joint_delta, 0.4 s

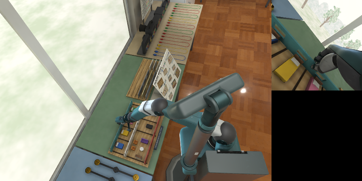R joints -69 74 75 -11 -10, 300 636 852, 13 5 -99, 23 97 8, 0, tips 16 40 124, 22 55 126, 4 54 125. Torso joints 797. Base. Camera -299 315 2203, 56 13 -82, 6 -99 -12

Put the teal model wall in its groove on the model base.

R501505496499499501t501505498i500496499m500498499 B500500500
